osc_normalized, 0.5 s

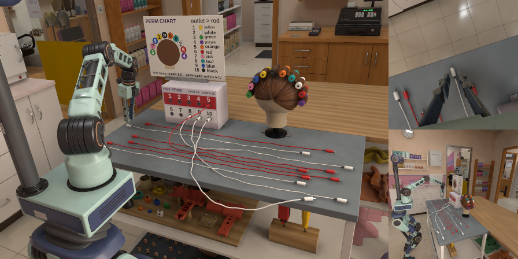R 628 322 58, 0 18 -98, 100 -5 -1, 22. Base. Camera -585 -711 702, 79 43 -43, 45 -89 -8

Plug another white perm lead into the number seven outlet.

[0.000, 0.006, -0.054, -0.010, 0.006, 0.029, 0.68, 0.000, 0.000, 0.000]
